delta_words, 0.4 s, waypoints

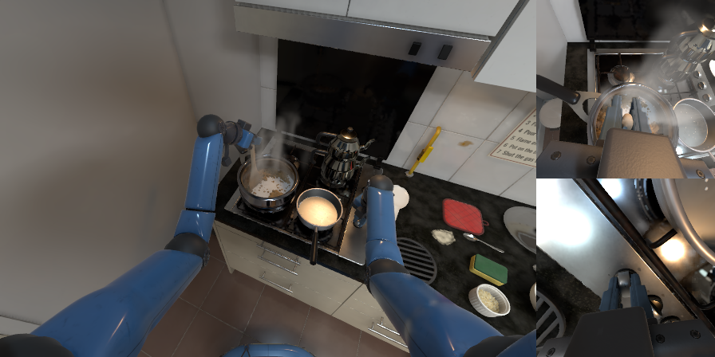R 359 824 473, 0 100 0, -57 0 82, 16. L -43 543 635, 48 66 58, 77 0 -64, 14. Base. Head 0 50. Camera 911, 0 77 64, 100 0 0

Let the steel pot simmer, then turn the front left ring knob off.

R away 1 tipaway 0 close 16 L down 1 away 1 tipaway 0 close 13 B500500500 E501500
